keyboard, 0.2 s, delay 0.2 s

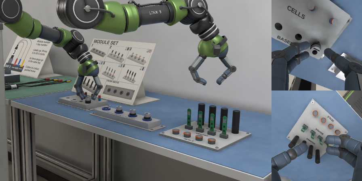R 235 205 1149, 0 100 0, -100 0 -4, 32, tips 0 -25 129, 12 24 131, -12 24 131. L -191 335 1551, 0 100 0, 95 0 -30, 29, tips 0 24 145, 12 -23 147, -12 -22 147. Base. Camera 388, 0 20 98, 100 -2 0

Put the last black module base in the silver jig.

L> x1 thumb 0 -2 0 index 0 3 0 middle 0 3 0
